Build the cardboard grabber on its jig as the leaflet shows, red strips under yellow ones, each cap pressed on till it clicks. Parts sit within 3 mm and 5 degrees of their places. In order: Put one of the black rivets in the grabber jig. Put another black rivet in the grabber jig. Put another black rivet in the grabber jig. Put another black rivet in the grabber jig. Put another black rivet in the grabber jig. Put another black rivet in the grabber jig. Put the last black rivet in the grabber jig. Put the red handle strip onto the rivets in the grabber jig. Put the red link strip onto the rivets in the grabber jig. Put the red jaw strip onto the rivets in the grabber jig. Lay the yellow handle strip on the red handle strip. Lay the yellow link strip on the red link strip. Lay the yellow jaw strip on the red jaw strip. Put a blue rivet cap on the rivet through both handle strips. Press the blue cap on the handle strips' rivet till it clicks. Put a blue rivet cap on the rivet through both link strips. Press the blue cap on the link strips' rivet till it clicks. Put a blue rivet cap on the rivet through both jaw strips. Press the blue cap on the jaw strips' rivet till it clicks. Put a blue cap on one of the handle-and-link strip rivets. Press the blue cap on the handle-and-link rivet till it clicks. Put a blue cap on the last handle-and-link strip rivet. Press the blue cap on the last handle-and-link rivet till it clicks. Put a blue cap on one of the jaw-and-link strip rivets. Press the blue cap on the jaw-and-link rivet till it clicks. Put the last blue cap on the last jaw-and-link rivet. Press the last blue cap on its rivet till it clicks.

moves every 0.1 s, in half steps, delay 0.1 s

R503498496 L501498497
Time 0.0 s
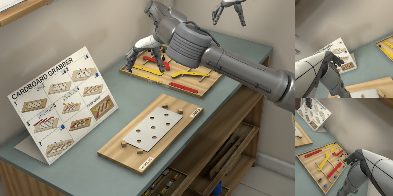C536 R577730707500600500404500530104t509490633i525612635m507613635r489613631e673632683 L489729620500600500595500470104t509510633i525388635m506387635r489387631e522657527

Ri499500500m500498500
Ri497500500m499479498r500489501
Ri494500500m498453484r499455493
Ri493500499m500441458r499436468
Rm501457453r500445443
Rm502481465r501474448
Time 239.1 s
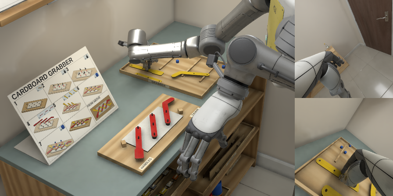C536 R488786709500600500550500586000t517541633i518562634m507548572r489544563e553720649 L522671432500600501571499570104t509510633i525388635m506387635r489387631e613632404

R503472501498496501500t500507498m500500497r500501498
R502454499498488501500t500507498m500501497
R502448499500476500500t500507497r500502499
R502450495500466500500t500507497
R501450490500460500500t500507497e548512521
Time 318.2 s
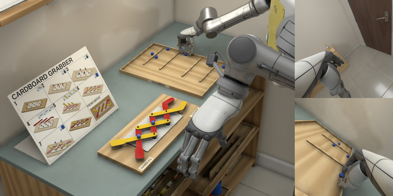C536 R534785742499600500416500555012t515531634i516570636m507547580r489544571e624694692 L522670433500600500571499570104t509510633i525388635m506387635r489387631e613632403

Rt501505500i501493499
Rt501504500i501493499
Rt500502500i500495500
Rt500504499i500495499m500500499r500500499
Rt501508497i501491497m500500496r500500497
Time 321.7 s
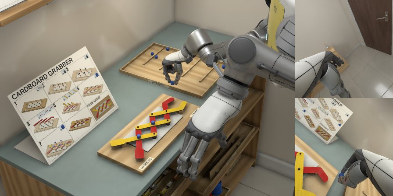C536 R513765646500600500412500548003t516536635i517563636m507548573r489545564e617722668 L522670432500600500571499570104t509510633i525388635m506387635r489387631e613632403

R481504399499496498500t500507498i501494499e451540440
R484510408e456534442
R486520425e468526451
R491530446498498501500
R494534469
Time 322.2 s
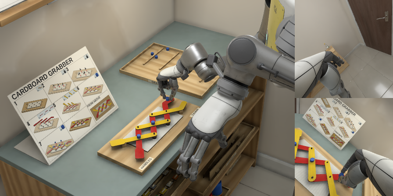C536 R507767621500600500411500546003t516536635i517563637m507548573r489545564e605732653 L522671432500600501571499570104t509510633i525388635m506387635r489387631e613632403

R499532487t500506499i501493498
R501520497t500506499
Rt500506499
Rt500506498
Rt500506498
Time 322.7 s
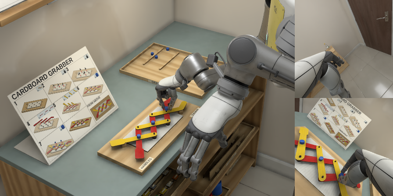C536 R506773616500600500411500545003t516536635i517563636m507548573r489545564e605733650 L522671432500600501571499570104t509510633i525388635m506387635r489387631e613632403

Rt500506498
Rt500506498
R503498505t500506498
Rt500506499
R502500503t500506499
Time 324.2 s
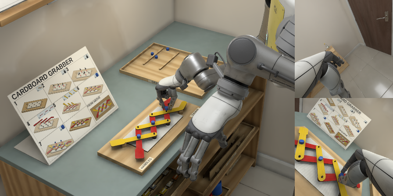C536 R506773617500600499411500545003t516536635i517563636m507548573r489545564e605733650 L522671432500600501571499570104t509510633i525388635m506387635r489387631e613632403

R502498503t500506498
R500500504500500504500t500506499
R500502504498500505500t500506499
R502504503t500506499
R504506503t500506498i501494498
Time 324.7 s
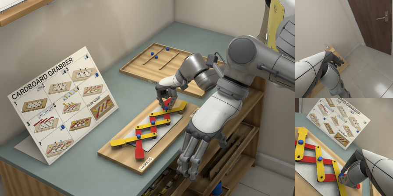C536 R506773617498600499411499545003t516536635i517563636m507548573r489545564e606733650 L522671432500600501571499570104t509510633i525388635m506387635r489387631e613632403

R504508503t500506498
R503508501t500506498
Rt500506498
Rt500506498
Rt500506498
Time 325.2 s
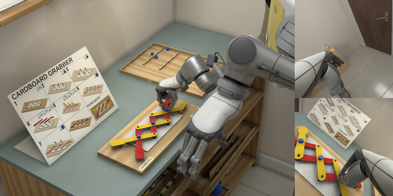C536 R506775617498600499411499545003t516536634i517563636m507548573r489545564e607733650 L522671432500600501571499570104t509510633i525388635m506387635r489387631e613632403

Rt500506499
R501498502t500503499i500497499
Rt500500501i500501500
Rt500499500
hold
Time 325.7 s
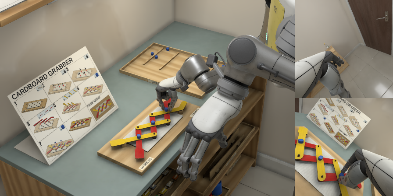C536 R506775617498600499411499545004t516535634i517563636m507548573r489545564e607733650 L522671432500600501571499570104t509510633i525388635m506387635r489387631e613632403

Rt500499499i500501500
R503498501
R503494501502500499500t499495500i499505500
R501490502503500496500t499494500i499507499m500500502r500499503
R497488504t499496500r500499505
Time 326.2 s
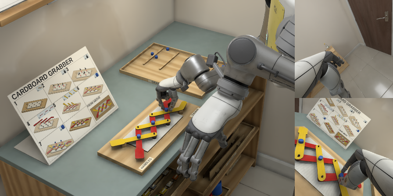C536 R506775617498600499411499545007t516533634i517565636m507548573r489545564e606733650 L522671432500600501571499570104t509510633i525388635m506387635r489387631e613632403

R491486509501500497500t500499500m499501504r500499505
R484488513t500502500i499501500m499500502r500500504
R481492515m499500502
R486500512t500501500i500499500m500500502
R493504508m500500502
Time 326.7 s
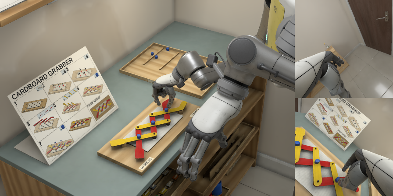C536 R503772619500600500411500545013t515530634i516572635m507548577r489544571e602733651 L522671432500600501571499570104t509510633i525388635m506387635r489387631e613632403

R499508503m500500502
R501512502m500500502
R503518501e499500503
R501524502m500499501
R502526503
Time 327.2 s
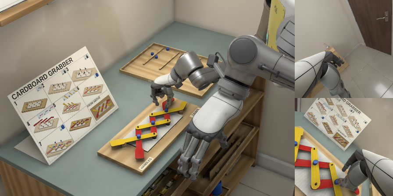C536 R502773620500600500411500545012t515531634i516571635m507548579r489544571e602733651 L522671432500600501571499570104t509510633i525388635m506387635r489387631e613632403

hold
hold
hold
R502514503t499493501i500505500
R502504503t498489501i500508500
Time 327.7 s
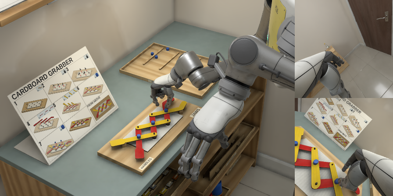C536 R502773620501600499411501545011t516532633i516571635m507547580r489544571e601733652 L523671432500600501571499570104t509510633i525388635m506387635r489387631e613632403

R501492502t498487501
R503478505501502502500t498488501
R503460526501508502500t499495500
R504452553501514502500t500502500
R502464581501524502500t501504500e502486524
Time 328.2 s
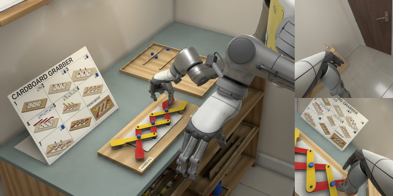C536 R502768623500600500413500549028t513519634i517579635m507547580r489544571e601733652 L522671432500600501571499570104t509510633i525388635m506387635r489387631e613632403

R501484600500532500500e504488523
R498496608500538500500e503490517
R498498608500538500500
R498498608503538501500
R498498608503538501500
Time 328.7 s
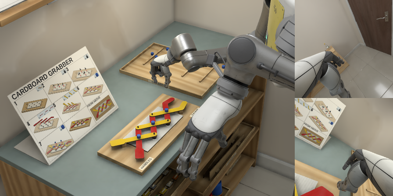C536 R501765649500600499430501572024t514522634i517579635m507547580r489544571e602730657 L522670432500600501571499570104t509510633i525388635m506387635r489387631e613632403

R500500607502540499500e487494514
R499498610500540500500e484492516
R497498609501538502500e478490514
R498498608503538501500e475490512
R500500607502538499500e471490514
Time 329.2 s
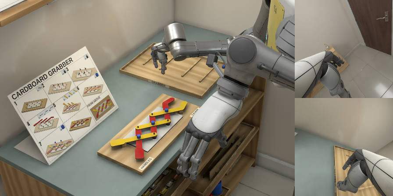C536 R501765676500600499459501591024t514522634i517579635m507547580r489544571e600728660 L522670432500600501571499570104t509510633i525388635m506387635r489387631e613632403

R498500608502538499500e465490515
R498498608503538501500e460486515
R498498608503538501500e457484517
R498498608500538500500e452480517
R498498608500538500500e447478520
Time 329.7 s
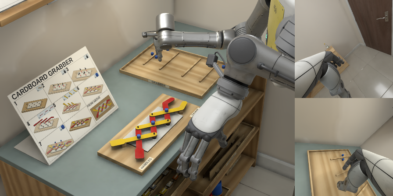C536 R500765704500600499492501600024t514522634i517579635m507547580r489544571e591725664 L522671432500600501571499570104t509510633i525388635m506387635r489387631e613632403

R498498608503538501500e443472520
R499504606503538501500e438470521
R499520597502538499500
R499536585502536499500
R499550560503530501500
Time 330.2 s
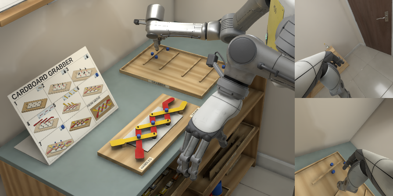C536 R500768730500600498525501597024t514522634i517579635m507547580r489544571e576718669 L522670433500600501571500570104t509510633i525388635m506387635r489387631e613632404

R501556534503524501500
R502552512503514501500
R502538503
R503522501
hold
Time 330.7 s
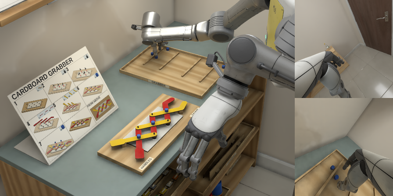C536 R500780737500600499539501592024t514522634i517579635m507547580r489544571e565714667 L522670433500600501571499570104t509510633i525388635m506387635r489387631e613632404

R502500499
hold
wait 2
R501498497
hold
hold
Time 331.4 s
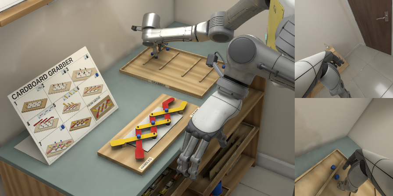C536 R500780737500600500539500592024t514522634i517579635m507547580r489544571e564714667 L522670433500600501571499570104t509510633i525388635m506387635r489387631e613632404

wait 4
R496508497t501504500i500497500
R492516498500502500500t501506500i500493500
R494520497i500490500
R497516499t501505500i500495500
R502512499t501505500i500495500
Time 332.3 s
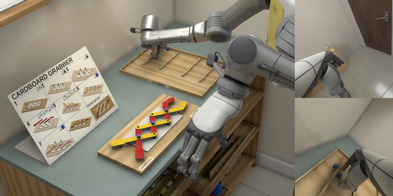C536 R498783736500600500540500592016t515527634i517573636m507547580r489544571e561714666 L522670433500600501571499570104t509510633i525388635m506387635r489387631e613632404

R503506501t500501500i500498500
Rt500504499i500494499m500500498r500500499
Rt500501500i499499500m500500501r500500501
R500498500t500502500
Ri500502500
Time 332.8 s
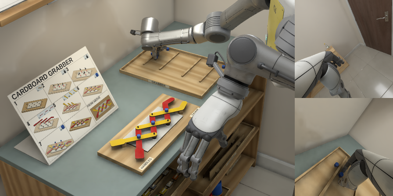C536 R498785736500600500540500592008t516532634i517567635m507546579r489544571e561714665 L522670433500600501571499570104t509510633i525388635m506387635r489387631e613632404

Rm500501500
Rt500502500i500497500
Rt501505500i500496500
Rt501505500i500496500
Rt501505500i501495500
Rt500501500i500499500
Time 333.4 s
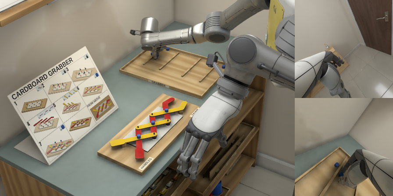C536 R498785736500600500540500592004t516536634i517565635m507547580r489544572e560714665 L522670433500600501571499570104t509510633i525388635m506387635r489387631e613632404

Rt500504498i500495498m500500499r500500499
Rt501508497i501493497m500500496r500500497
Rt501508498
Rt501508498i501493498r500500497
Rt500508498m500500497r500500497
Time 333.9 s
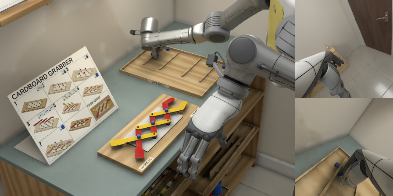C536 R498785736500600500540500592002t516537634i517563635m507547577r489544569e560714665 L522670433500600501571499570104t509510633i525388635m506387635r489387631e613632404

Rt500508498m500500497r500500497
R502496499t500508498m500500497r500500497
R502478499500498500500t500507498i501494498m500500497r500501497
R503458498500496500500t500506498m500500497r500501497
R502434495500486500500t500505499i501495499m500500497
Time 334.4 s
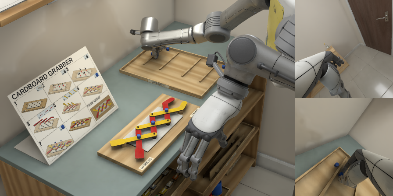C536 R498784736500600500539500592002t516537634i517564635m507548573r489544565e561714665 L522670433500600501571499570104t509510633i525388635m506387635r489387631e613632404

R501422481500474500500t500505499m500500499e556510524
R498424455500466500500t500505499
R495438429500462500500i500496499m500500501r500500501
R491464409499462498500
R487484398499462498500m500500501
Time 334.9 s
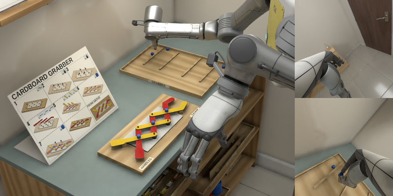C536 R497767728499600501518499598003t516537634i517564636m507548571r489545563e575718669 L522670433500600500571500570104t509510633i525388635m506387635r489387631e613632404

R487496393497462499500e539522483
R488500395497460499500m500500501
R490502396497460499500r500500501
R489502394498462501500
R488502397498462501500
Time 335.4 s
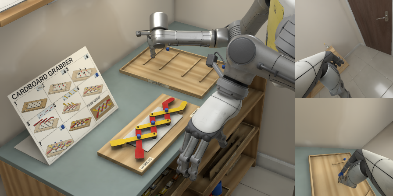C536 R494764702500600501484499599003t516537634i517564636m507548572r489545564e585724664 L522671432500600501571499570104t509510633i525388635m506387635r489387631e613632404

R488502395497460499500e517512489
R488500397497462499500e514508492
R487500398498462501500e509508491
R488500399498462501500e505508488
R489502398499462498500e502508487
